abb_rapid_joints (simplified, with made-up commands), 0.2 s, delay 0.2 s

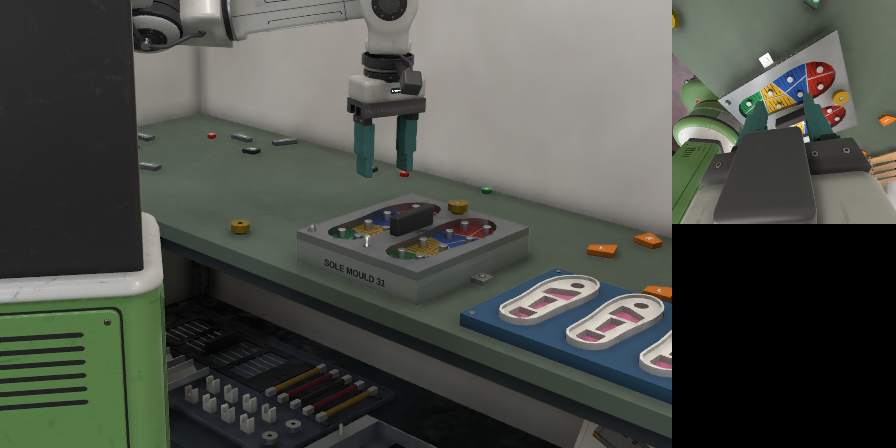R joints 14 48 83 96 -48 -99 -121, 477 -414 117, 0 0 -100, 30 -95 0, 53. Torso joints 468. Base. Camera -916 -87 531, 93 -17 -33, -18 -98 1
MoveAbsJ [13.9,47.8,83.1,95.8,-48.1,-99.0,-121.4], v10, fine, tool0;
g_MoveTo 52.7;
Set_torso [468.0];
Set_base [0.0,0.0,0.0];

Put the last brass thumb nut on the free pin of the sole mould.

MoveAbsJ [-1.9,46.9,91.2,105.5,-47.7,-99.6,-118.5], v400, fine, tool0;
Set_base [0.0,-0.2,0.0];
